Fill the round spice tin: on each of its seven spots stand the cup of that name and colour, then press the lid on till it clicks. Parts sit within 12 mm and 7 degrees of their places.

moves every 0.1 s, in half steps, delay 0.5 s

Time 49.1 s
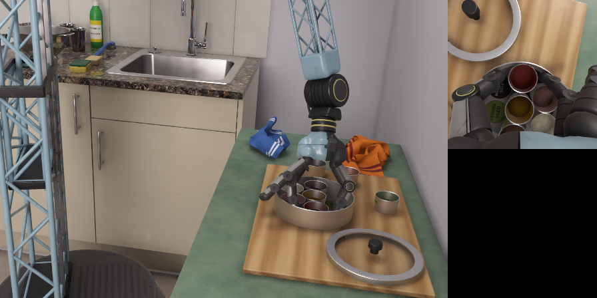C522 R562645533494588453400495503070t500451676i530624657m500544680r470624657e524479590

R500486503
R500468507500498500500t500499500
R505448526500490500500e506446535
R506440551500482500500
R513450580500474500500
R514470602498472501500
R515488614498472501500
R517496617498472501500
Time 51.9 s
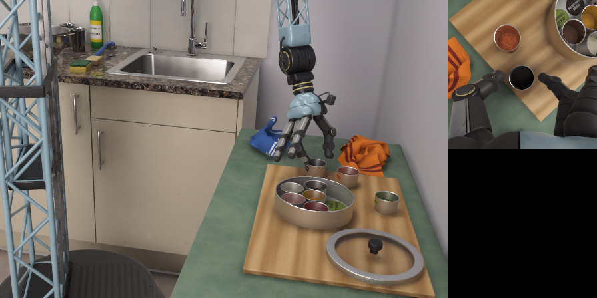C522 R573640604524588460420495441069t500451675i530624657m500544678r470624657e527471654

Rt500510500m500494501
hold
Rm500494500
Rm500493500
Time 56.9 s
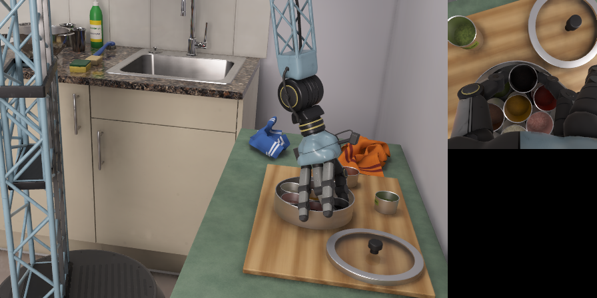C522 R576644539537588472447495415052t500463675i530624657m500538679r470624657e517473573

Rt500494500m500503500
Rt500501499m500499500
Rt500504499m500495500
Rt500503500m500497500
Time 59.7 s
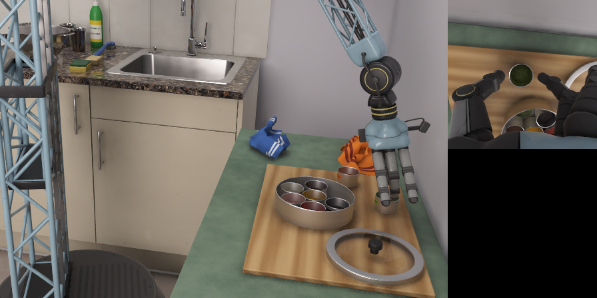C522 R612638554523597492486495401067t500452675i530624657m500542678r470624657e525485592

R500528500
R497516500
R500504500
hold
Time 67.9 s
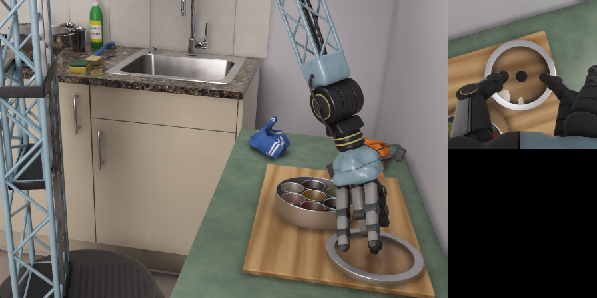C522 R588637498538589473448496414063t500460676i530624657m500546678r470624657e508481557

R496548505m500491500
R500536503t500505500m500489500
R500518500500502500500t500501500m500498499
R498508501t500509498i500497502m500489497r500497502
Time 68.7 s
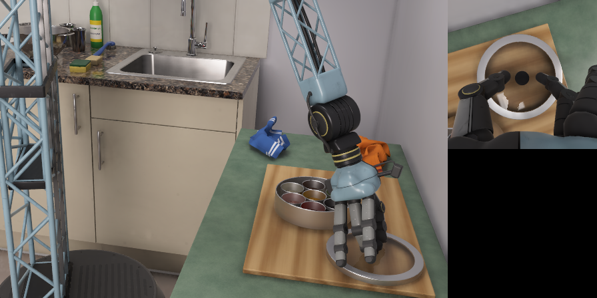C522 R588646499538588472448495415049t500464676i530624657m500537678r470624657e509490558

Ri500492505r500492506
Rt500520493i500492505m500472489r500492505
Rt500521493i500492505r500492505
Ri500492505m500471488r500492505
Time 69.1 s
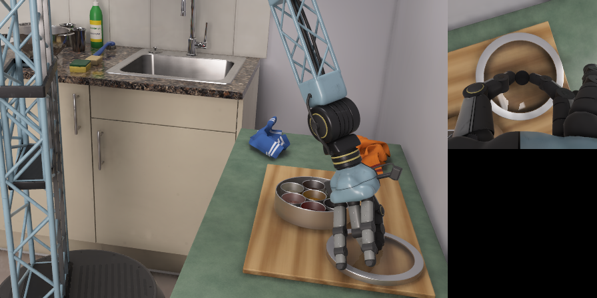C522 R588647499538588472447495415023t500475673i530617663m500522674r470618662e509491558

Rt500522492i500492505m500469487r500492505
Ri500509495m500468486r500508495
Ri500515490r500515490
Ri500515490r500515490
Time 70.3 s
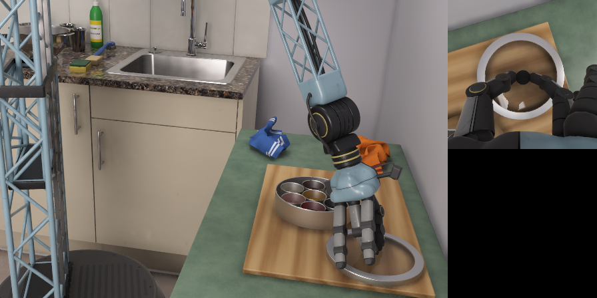C522 R588646499538588472447495415022t500477674i530624658m500523675r470622659e509491559

R498440507
R492408519
R480402537
R471410559
R461432579
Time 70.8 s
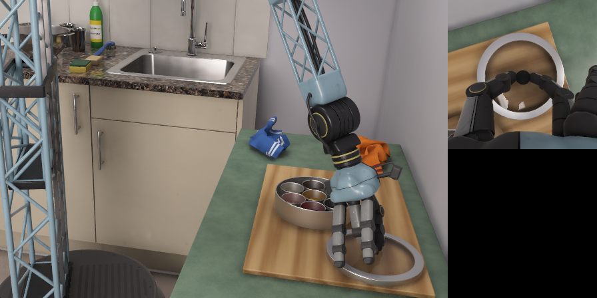C522 R588646499538588472447495415022t500477675i530625657m500523676r470625656e509491559

R455458594e497418522
R453476600e502440526
R451492604e505456526
R452498606e505466524
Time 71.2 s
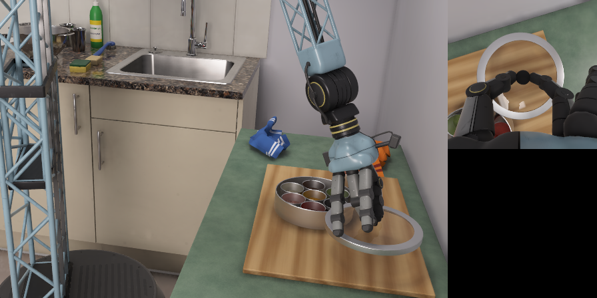C522 R585629504538588471447495415022t500477675i530625657m500523676r470625656e509473559

R451506604e508478524
R451514599e510488523
R461524582e512508516
R472528559e512514513
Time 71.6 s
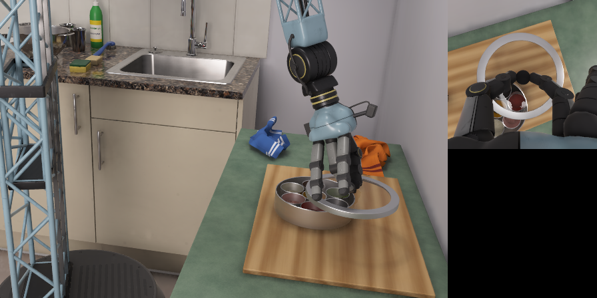C522 R577621520538588471447495415022t500477675i530625657m500523676r470625656e508455562

R484520532
hold
hold
hold
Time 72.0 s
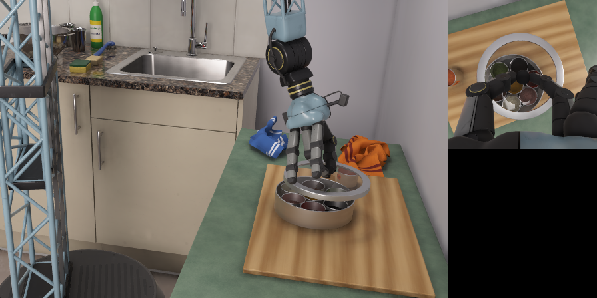C522 R566623544538588471447495415022t500477675i530625657m500523676r470625656e509450567

hold
R500522500
R500542500
R498546501503500500500
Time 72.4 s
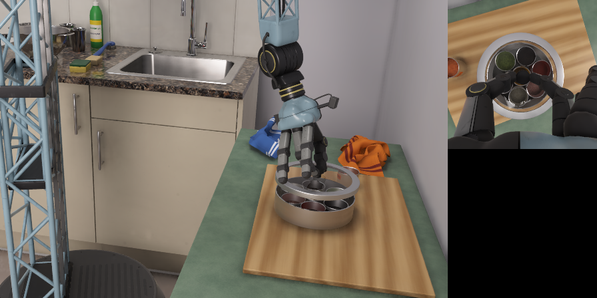C522 R563626550538588472447495415022t500477675i530625657m500523676r470625656e511453569

R502532499
R497524500
R498520501
R501520502
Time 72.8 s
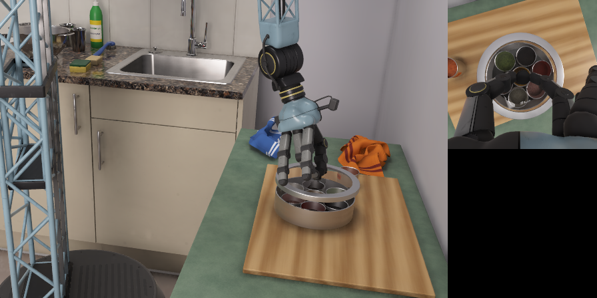C522 R563629550538588472447495415022t500477675i530625657m500523676r470625656e511454569

R500520500
R500520500
hold
hold
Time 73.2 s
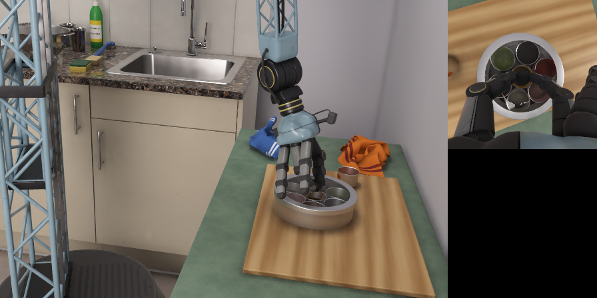C522 R563636549538589473447496415022t500477675i530625657m500523676r470625656e512462566

R500510500
R502502499
R502498499
R502494499
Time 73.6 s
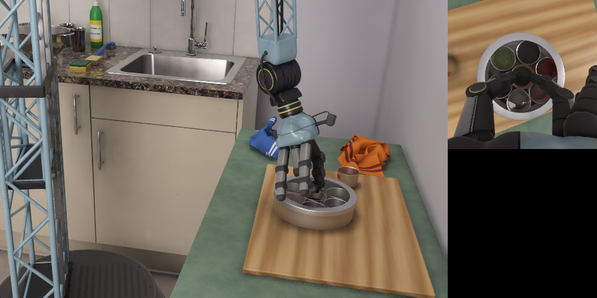C522 R563637550538588472447496415022t500478674i530625657m500523675r470625656e512463566

R502494499
hold
hold
Rt500499499m500494497
Rt500484499m500508499
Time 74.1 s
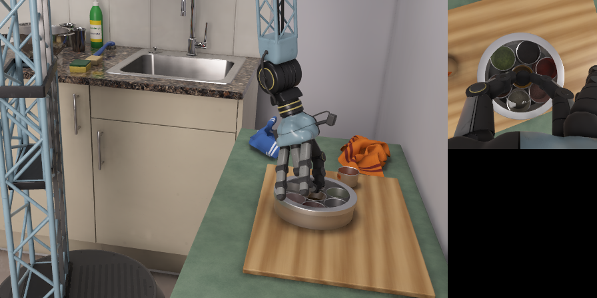C522 R563636550538589473447496415022t500477675i530625657m500523675r470625656e512463566

Rt500486499
Rt500485499m500508499
Rt500497500m500506501
R498502501t500503501m500502502
Rm500499503
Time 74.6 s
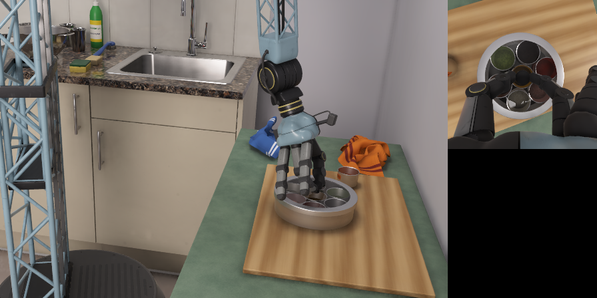C522 R563636549538589473447496415024t500475675i530625656m500523676r470625656e512462566

Rt500504501m500498502
hold
Rt500501501
hold
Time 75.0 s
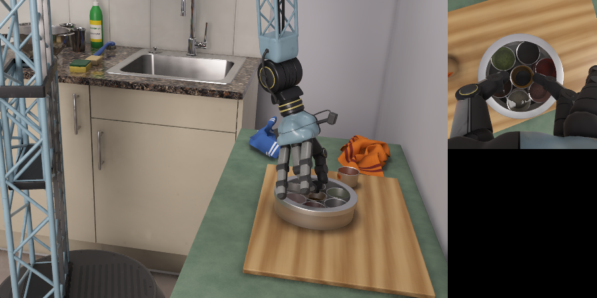C522 R564636549538589473447496415046t500462674i530625656m500532675r470625656e512462566

hold
R498468501t500498500m500503500r500500501
R497436502t500494500m500507501
R483406508t500491500m500510501
R466398515t500489500m500511500
R454396522t500488500m500511500
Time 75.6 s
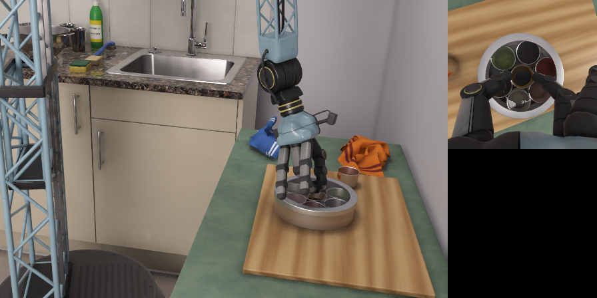C522 R563636549538589473447496415040t500467676i530625656m500530677r470625656e512462566

R448402527t500488500m500512500
R449418526t500487500m500512500
R460438517t500490500m500509500
R477466510
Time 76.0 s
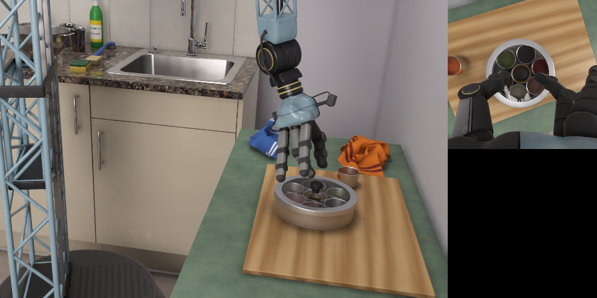C522 R561622551538588473447496415053t500461676i530625656m500538678r470625657e509451567

hold
hold
hold
hold
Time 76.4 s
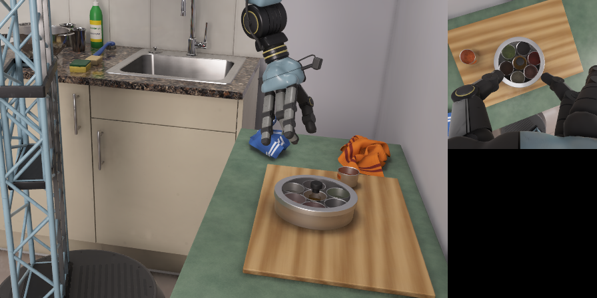C522 R551603556538588473447496415081t500447676i530625656m500552678r470625657e502431569

hold
hold
hold
hold
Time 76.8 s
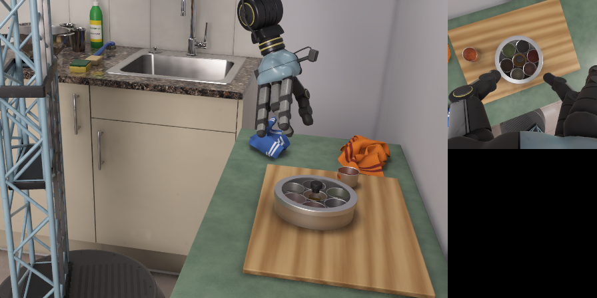C522 R549601556538589473448496415088t500443676i530625656m500555678r470625657e500426570

hold
hold
hold
hold
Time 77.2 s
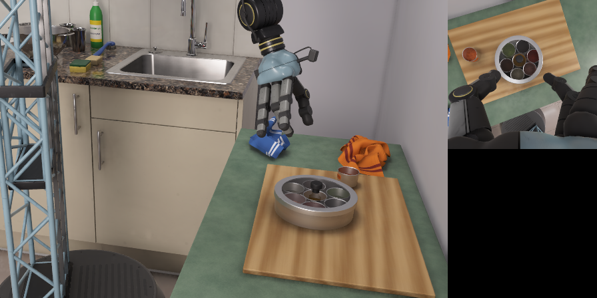C522 R549601556538589473448496415088t500443676i530625656m500555678r470625657e500426570

hold
hold
hold
hold
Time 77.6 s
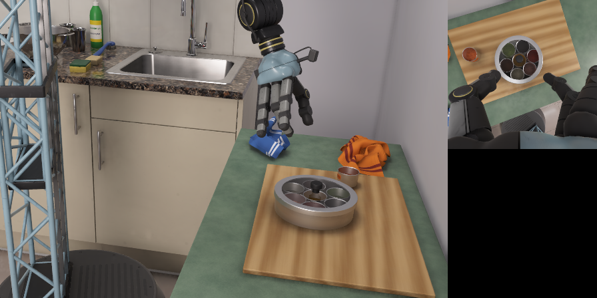C522 R549601556538589473448496415088t500443676i530625656m500555678r470625657e500426570

done
